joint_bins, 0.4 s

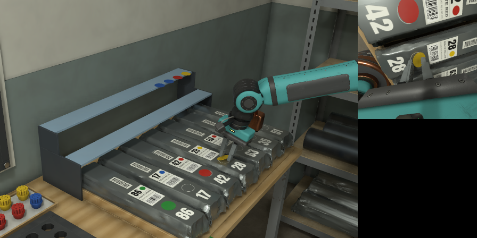R joints -13 1 106 -7 63 123, 684 116 92, 20 -6 -98, 93 -30 21, 20. Camera 509 1312 782, 25 -87 -43, -95 -30 5

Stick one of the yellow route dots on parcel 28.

132 135 121 140 148 121 70
